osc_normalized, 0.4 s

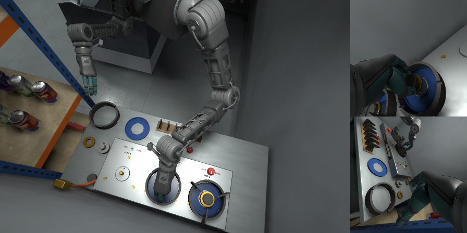R 434 -47 214, 41 2 -91, 30 94 15, 96, tips 15 -12 123, 21 106 124, 4 106 125, -13 107 122. L 489 517 136, -1 14 -99, -87 -49 -6, 36, tips 16 -20 124, 23 -71 125, 6 -71 125, -11 -43 56. Base. Camera 500 552 917, -31 -27 -91, -72 70 4

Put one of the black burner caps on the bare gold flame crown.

[0.000, 0.000, 0.000, 0.000, 0.000, 0.000, -1.00, 0.000, 0.000, 0.000, 0.000, 0.000, 0.000, 0.000, 0.000, 0.000, 0.000, 0.000, 0.000, -0.001, 0.000, -0.025, 0.000, 0.000, 0.000, 0.56, 0.000, 0.000, 0.000, 0.000, 0.000, 0.000, 0.000, 0.000, 0.000, 0.000, 0.000, 0.000, 0.000, 0.000, 0.000]
